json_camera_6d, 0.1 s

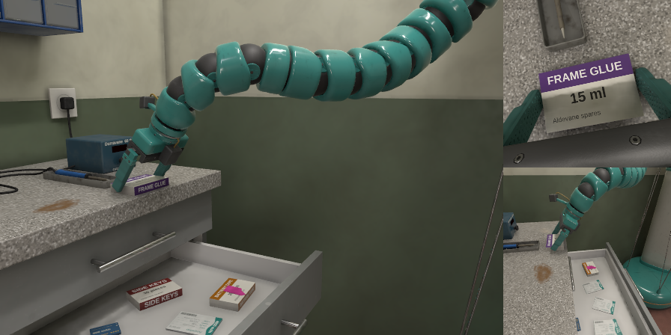R -228 23 854, -50 74 44, 50 -17 85, 104. Camera 449, 0 -98 -19
{"arm": {"position": [-0.228, 0.023, 0.854], "rotation": [-0.704, -0.651, 0.284, 0.500, -0.169, 0.849], "gripper": 0.104}}

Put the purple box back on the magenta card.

{"arm": {"position": [-0.228, 0.023, 0.854], "rotation": [-0.704, -0.651, 0.285, 0.500, -0.169, 0.849], "gripper": 0.102}}
